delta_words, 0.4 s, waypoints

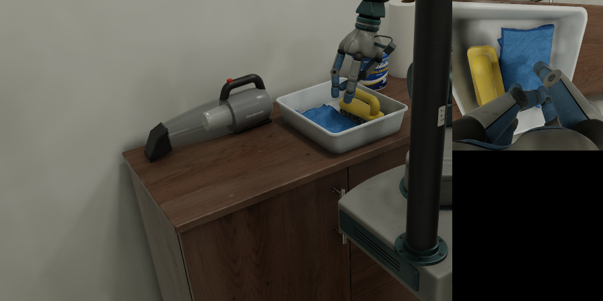R 248 577 1283, -29 95 -14, -91 -23 34, 0, tips 0 24 144, 25 0 167, 0 35 167, -27 0 168. Camera 694, -6 48 87, 99 13 0

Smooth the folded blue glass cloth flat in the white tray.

R right 8 up 1 near 16 ccw 1 tipright 1t500503497i500500500m500495499r500500500
